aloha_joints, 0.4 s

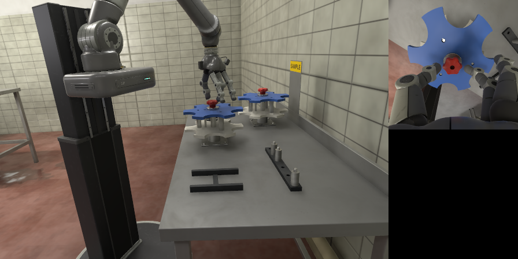R joints -87 28 -40 126 21 41 41, 325 335 218, 0 0 -100, 89 -46 0, 54, tips 0 -41 176, 30 99 174, 0 36 178, -30 99 174. Torso joints 882. Base. Camera 775 -623 401, -48 82 -30, 87 48 -7
[-1.513, 0.497, -0.692, 2.193, 0.359, 0.721, 0.719, 0.35, 0.000, -0.041, 0.176, 0.030, 0.099, 0.174, 0.000, 0.036, 0.178, -0.030, 0.099, 0.174, 0.882, 0.000, 0.000, 0.000]

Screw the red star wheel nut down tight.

[-1.627, 0.355, -0.802, 2.217, 0.175, 0.825, 0.816, 0.44, 0.000, -0.047, 0.176, 0.030, 0.123, 0.159, 0.000, 0.044, 0.178, -0.030, 0.123, 0.158, 0.882, 0.000, 0.000, 0.000]
